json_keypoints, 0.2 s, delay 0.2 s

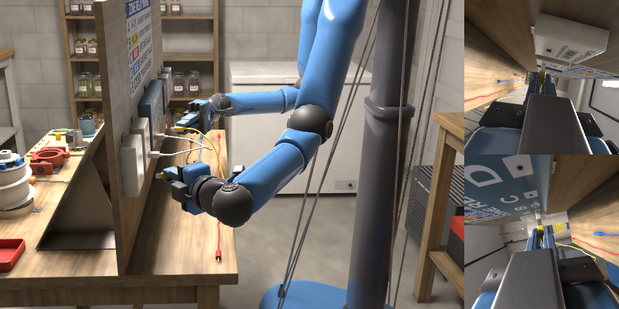R 491 88 191, 47 88 -6, -4 -5 -100, 12. L 489 441 193, 57 -82 -9, 8 -6 100, 12. Base. Camera 385 1402 601, -2 -94 -35, -100 2 1
{"right": {"points": [434.8, -18.2, 198.3, 491.3, 88.5, 207.0, 490.2, 86.9, 175.3]}, "left": {"points": [420.8, 539.2, 204.1, 490.5, 440.3, 208.7, 488.0, 442.2, 177.2]}, "base": [0.0, 0.0, 0.000]}

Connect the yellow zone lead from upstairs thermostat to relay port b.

{"right": {"points": [458.6, 1.2, 193.4, 511.3, 109.1, 203.2, 511.2, 109.0, 183.2]}, "left": {"points": [444.0, 548.1, 194.4, 510.5, 448.2, 203.6, 510.3, 448.2, 183.6]}, "base": [-0.1, 0.0, 0.000]}
